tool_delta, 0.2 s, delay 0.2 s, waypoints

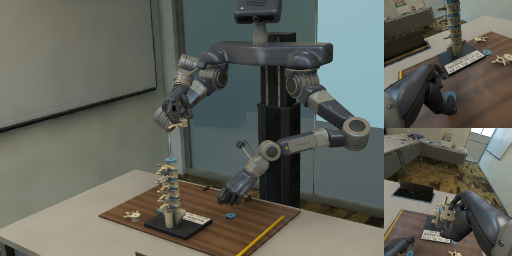R -57 419 1586, 23 91 -35, -76 -6 -65, 16, tips 17 25 107, 18 67 108, 6 45 63, -10 43 56, -22 42 51. L 86 712 1571, -29 91 30, 72 0 70, 29, tips 16 -16 107, 16 -77 107, 6 -43 74, -10 -40 66, -21 -39 59. Base. Camera 780, -2 27 96, 100 6 0

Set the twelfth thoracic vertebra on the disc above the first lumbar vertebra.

R523567503503501493486t501513495i502487494m500500500r500500500l501499501 L483507528500500500501t500500500i500499500m500500500r500499499l500500499 B500500500
